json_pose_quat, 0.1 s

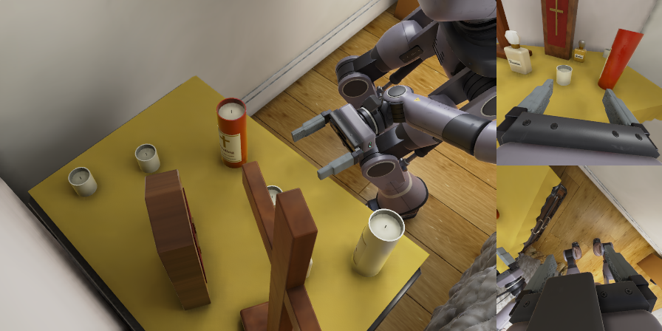R 450 27 221, 0 0 -100, 0 -100 0, 94. L 420 383 66, 91 35 -21, 36 -93 -1, 94. Camera 575 897 823, -3 -55 -84, -100 8 -2
{"right": {"position": [0.450, 0.027, 0.221], "rotation": [0.000, -1.000, 0.000, -0.001], "gripper": 0.094}, "left": {"position": [0.420, 0.383, 0.066], "rotation": [0.117, -0.766, -0.141, -0.616], "gripper": 0.094}}

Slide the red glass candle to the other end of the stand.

{"left": {"position": [0.453, 0.345, 0.066], "rotation": [0.101, -0.770, -0.121, -0.618]}}
